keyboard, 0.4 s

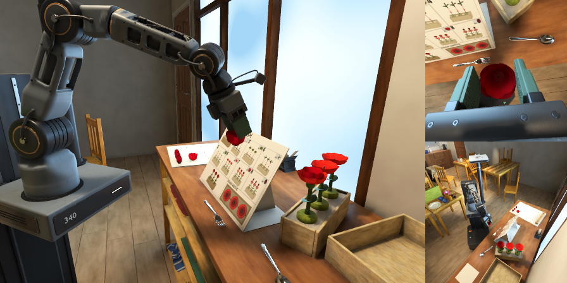R 68 151 626, 43 89 16, 33 1 -94, 49. Base. Camera 500, 0 28 96, 100 0 0

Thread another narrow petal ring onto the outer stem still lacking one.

> d1 f1 w1 x10 B 52 5 11.5
